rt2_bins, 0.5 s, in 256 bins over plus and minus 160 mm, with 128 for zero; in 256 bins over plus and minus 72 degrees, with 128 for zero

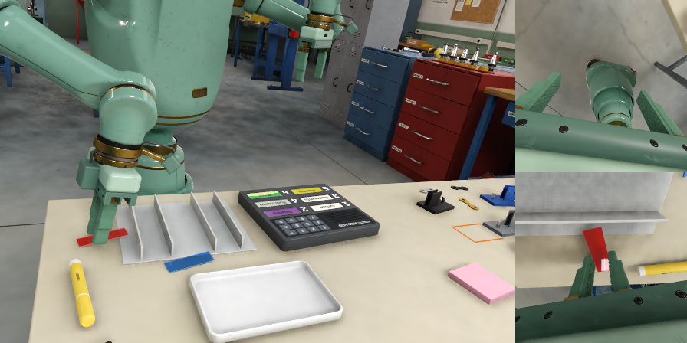R 355 -490 21, -10 -19 -98, 92 -40 -1, 21. L 379 172 226, 0 0 -100, 0 -100 0, 110. Camera 815 -852 381, -44 82 -38, 85 52 14

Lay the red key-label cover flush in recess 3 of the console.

0 146 160 157 129 128 127 220 128 128 128 128 128 128 0
